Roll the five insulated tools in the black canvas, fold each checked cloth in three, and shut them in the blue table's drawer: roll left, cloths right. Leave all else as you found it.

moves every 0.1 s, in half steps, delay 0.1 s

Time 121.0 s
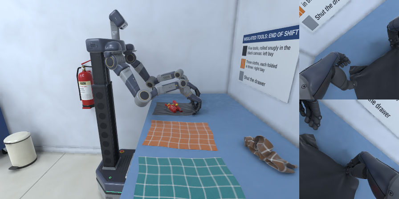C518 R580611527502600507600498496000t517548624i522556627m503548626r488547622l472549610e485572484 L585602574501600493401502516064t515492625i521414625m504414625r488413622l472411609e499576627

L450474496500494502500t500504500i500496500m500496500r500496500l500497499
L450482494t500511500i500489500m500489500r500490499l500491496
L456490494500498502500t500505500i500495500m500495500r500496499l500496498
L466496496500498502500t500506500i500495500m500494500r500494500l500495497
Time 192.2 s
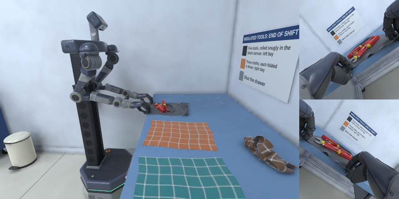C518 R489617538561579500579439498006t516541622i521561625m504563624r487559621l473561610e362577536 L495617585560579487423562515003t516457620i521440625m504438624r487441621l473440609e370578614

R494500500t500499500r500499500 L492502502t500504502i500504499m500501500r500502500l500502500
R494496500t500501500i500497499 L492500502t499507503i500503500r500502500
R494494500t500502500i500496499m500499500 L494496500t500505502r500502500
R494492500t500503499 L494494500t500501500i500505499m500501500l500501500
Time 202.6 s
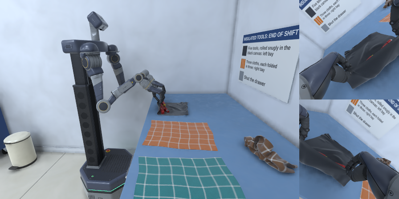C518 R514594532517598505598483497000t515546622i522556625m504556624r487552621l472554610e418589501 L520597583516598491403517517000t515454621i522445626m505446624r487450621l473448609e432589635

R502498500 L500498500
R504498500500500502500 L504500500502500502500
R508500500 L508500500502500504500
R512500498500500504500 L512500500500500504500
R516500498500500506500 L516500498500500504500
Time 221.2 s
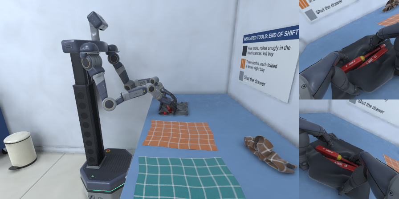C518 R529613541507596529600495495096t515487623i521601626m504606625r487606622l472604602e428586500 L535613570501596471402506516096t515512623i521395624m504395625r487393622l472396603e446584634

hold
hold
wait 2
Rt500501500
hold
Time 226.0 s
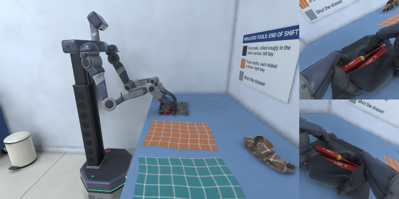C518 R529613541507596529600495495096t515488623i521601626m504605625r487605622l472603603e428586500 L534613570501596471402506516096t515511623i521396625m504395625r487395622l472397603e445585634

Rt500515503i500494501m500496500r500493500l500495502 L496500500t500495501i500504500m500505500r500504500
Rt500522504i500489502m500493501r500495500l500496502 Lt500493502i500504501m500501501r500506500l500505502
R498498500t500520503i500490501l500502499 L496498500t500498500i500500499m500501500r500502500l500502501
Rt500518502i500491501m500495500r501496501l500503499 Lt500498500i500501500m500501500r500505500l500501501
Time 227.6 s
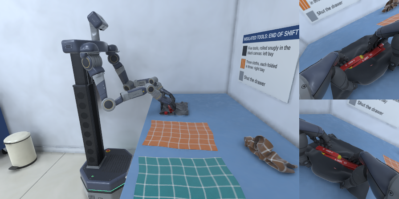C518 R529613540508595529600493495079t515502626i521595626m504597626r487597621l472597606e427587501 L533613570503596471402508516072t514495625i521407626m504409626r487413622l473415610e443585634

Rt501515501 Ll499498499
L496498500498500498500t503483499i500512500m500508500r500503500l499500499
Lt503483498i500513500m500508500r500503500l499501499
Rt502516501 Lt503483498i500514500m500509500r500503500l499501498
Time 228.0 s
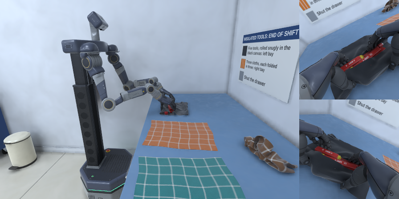C518 R529613540509595529600492495079t513501626i521594627m504596626r487597621l472597606e427587501 L533613570503595470402509516061t513488625i521411625m504414625r488415622l473417611e443586634

Lm500509499l499500498
Lt503486498r500502500l499501498
Ri499492500 Lt503482498i499514500m500509499r500503500
Lt502481498i499514499m500509499
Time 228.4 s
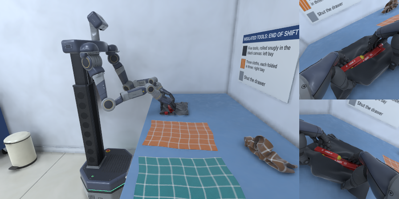C518 R529613540509595529600492495079t512501626i521594627m504596626r487597621l472597606e427587501 L533613570504595470402509516059t514488624i521413626m504415625r488417622l473420609e442586634

Rm500497500r500497500 Lt502481498m500509499r500503500l500501500
R500500500t504517501m500496500l500499500 Li500514499m500509499
Lt501481497r500503500l500502500
Ri500492501r500496501l500501500 Lt501481497i500514499m500509499
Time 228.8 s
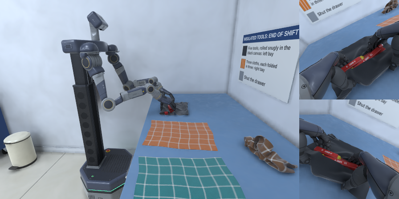C518 R529613540509595529600492495079t512501626i521593626m504596626r488597621l473597606e427587501 L533612570504595470402509516055t515486624i521415625m504418625r487420622l472421609e443586634

Rm500496500l500497502 Lr500503500
Rt502510499i500495500m500497500r500497500l500495502 Lt499507501i500501500m501500500r500501500
Rm500497500l500501500 Lt499517502i500494500m500495500r500498500l500496500
Rt500506498i500495499m500497499r500498500l500498501 Lt499518502i500494501m500495501r500498500
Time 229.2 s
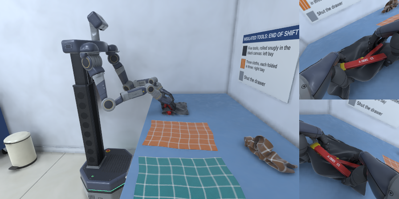C518 R530613540509595529600492494058t516516627i521586627m504591626r488593622l473593608e427587501 L533613570504595470402509516033t516473623i521425625m504425625r487422622l472422609e443586634

Rt500508498i500493499m500495500r500498500l499498501 Lt499511500
Rt501515496i500486498m500488499r500498500l499498501 Lt500501500i501500500
Ri500486498r500498500l500499500 Lt500496500i500501500
Rt501516496i500486498m500489499r500498500l500499500
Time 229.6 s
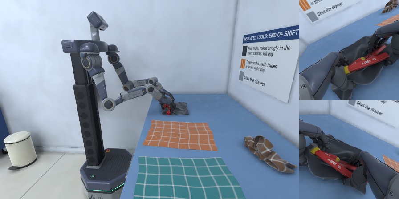C518 R530613540510595528599492494054t515516625i521583626m504587625r488590622l472591609e427587501 L533613570504595470402509516056t515491624i521420626m504420626r487420622l473418609e442586634

Rt501517497r500498500l500498500 Lt500497500
Rt501517497r500498500l500498501
Rt501515497i499489499r500498500l500498501
Rt500514498i499490499r500498500
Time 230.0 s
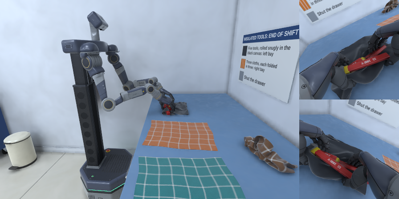C518 R530613540510595529599492494052t516515624i521580625m503584625r488588622l473589609e427587501 L533613570504595470402509516051t515486625i521420626m504420626r487420622l473418609e442586634

Rt500514498l500501500
Rt500513498i500492499m501493499r500498500
hold
Rt500512498l500501500
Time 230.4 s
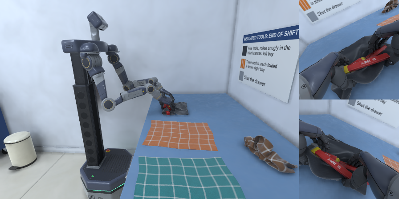C518 R530613540510595529599492494053t516514624i521580625m504584625r488586622l473589609e427587501 L533613570504595470402509516051t515486624i521420626m504420626r487420622l473418609e442586634

Rt500512499i500493500
Rr500499500
hold
Rr500499500
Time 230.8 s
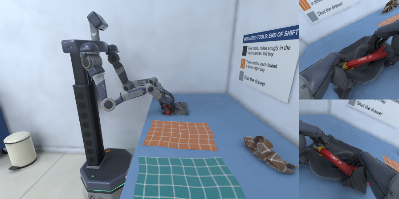C518 R530613540510595529599492494053t515514624i522579625m504583625r488585622l473590609e427587501 L533613570504595470402509516051t515486624i521420626m504420626r487420622l473418609e442586634

Rt500511498
Rt500511499
Ri499494499r500499500
Rm500495499
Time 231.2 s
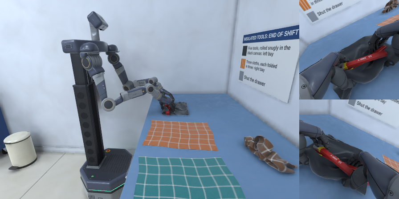C518 R530613540510595529599492494053t515513624i522579625m504583625r488585622l473590609e427587501 L533613570504595470402509516051t515486624i521420626m504420626r487420622l473418609e442586634

Rt500511499
Rr500499500
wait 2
Rt500512499r500499500
hold
Rt501517498i500491499m500493499r500498500 Lt500497500i500502500m500501500r500506500l500506500
R500498500500500502500t501519497i500490499 L500498500500500502500t500492499i500504499m500503499
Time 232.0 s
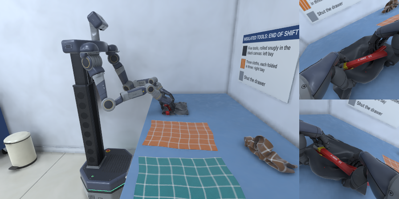C518 R530613540510595529599492494053t515513624i521579625m504582625r488584622l473590609e427587501 L533613570504595470402509516051t515486624i521420626m504420626r487420622l473418609e442586634

R502498500500500504500t501521497i500489499m500492499r500497500l500499500 L500496500502500506500t500497500i500502500m500501500
R504498500500500508500 L502496500502500508500t500501500m500501500r500497500l500497500
R504496500500500512500 L502496500500500512500
R502496500502500514500l500499500 L502496500500500516500r500497500
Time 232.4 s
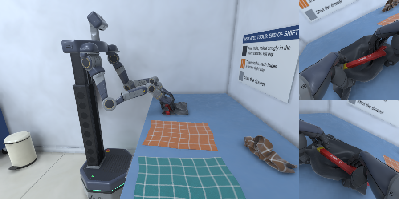C518 R530613540506596529600495494052t515513624i522578625m503582626r488584622l473589609e429586500 L533612570500596471401505516045t515482624i521422626m504422625r487425622l473423609e445585634

R502494498502500516500 L502494500502500516500
R502494498502500518500t501522496l500499500 L502494500502500516500
R502494500502500518500i499490498l500499500e538478488 L502494500502500516500i500502499
R502496500500500518500t501516498i499493499m501493499 L500494498502500518500
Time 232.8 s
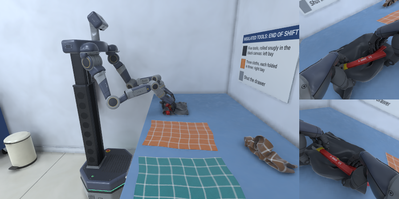C518 R530612540495595530600507495051t515514624i522577625m503582626r488583622l473587609e436582499 L534612570489595472402493516047t515484624i521422626m504422625r487422622l473420609e452581634

R502496498500500518500t500510499i499496500m501494499r500499500 L500492500502500518500
R502496500502500518500 L502492500502500516500
R500496500502500516500t500509499i500497500 L502494500502500516500i501502500
R500496500502502516500t500508499m500495499 L502496500502500518500
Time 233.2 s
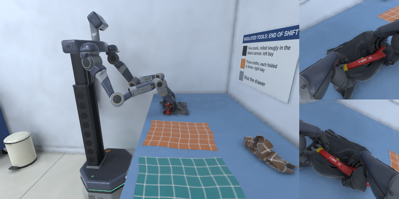C518 R531610540482593531598521495050t515514624i521576625m504582626r488584622l473587609e443578497 L534610570476593473403480516046t515484624i521422625m504422625r487422622l473420609e459577633

R502496500502502518500 L502496500502500518500i500501500
R502496500502500518500t500507500i500498500m500496500 L502494500502500516500
R502496500500500516500i500498500m500496500r500499500 L502494500502500516500i499500500
R502496500500500516500i500497500m500495500 L502494500502500516500
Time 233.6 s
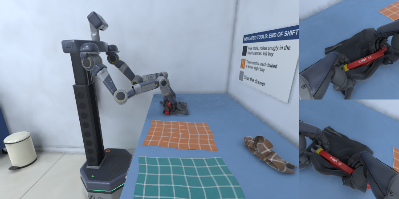C518 R531610540470589533594533495043t516519624i521574625m504580625r488582622l473587609e449573498 L534610570464590475407467515046t515484624i521423625m504422625r487422622l473420609e465572631

R502496500502500518500t499504499m500495499 L502494500500500516500i500499500
R502496500502500518500m500496500 L502496500500500518500
R502496500502500516500i500499500m500497500 L502496500502500518500
R502496500502500516500t500499500 L502496500502500516500
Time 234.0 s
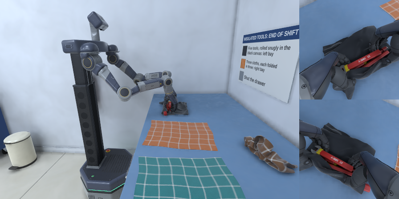C518 R532609540458584534589546495035t515524624i521572625m504575625r488582622l473587609e456568499 L535609570452584476412454515047t515484624i521422625m504422625r487422622l473420609e470567628

R502494498502500516500t500498501 L502496500502500516500
R502494500502500518500 L502496500502500516500
R502496500502500518500 L502496500502500516500
R502496500500500516500t500494500i500507500m500504500r500496500l499495500 L502496500502500518500
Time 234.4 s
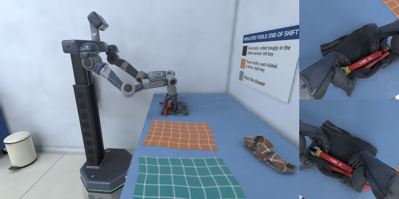C518 R532608540447577535582557496035t515522624i521571625m504573625r488582622l473587609e462562502 L535608570441578477419443514047t515484624i521422625m504422625r487422622l473420609e476561624

R502496500500500514500i500508500 L502496500502500516500
R500498500502500514500t500496500i500507500 L500496500502500512500
R498498500502500510500i500501500l500498500 L498498500502500510500
R498496500500500506500i500499500 L498498500500500508500
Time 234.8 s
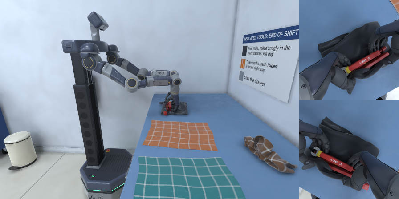C518 R533608540438570536574567497046t515517624i521579625m504577625r488578622l472582609e467554506 L536607570432570478427433513047t515484624i521422625m504422625r487422622l473420609e480554619

R498496500500500504500i500498500 Lm500501500
R496498500l500499500
hold
hold
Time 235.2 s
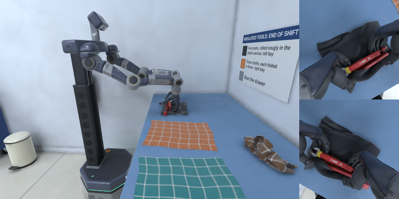C518 R533607540436568536572570498046t515516624i521578625m504577625r488578622l472580609e469552507 L536607570430568478429431513047t515484624i521422625m504422625r487422622l473420609e481552617

hold
hold
hold
hold
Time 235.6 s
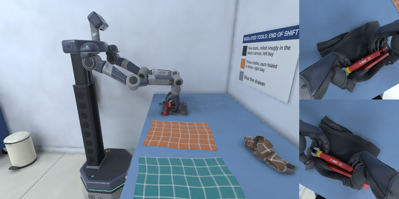C518 R533607540436568536572569497046t515516624i521577625m504577625r488578622l472580609e469552507 L536607570430568478429431513046t515484624i521422625m504423625r487422622l473420609e481552617

hold
hold
hold
hold
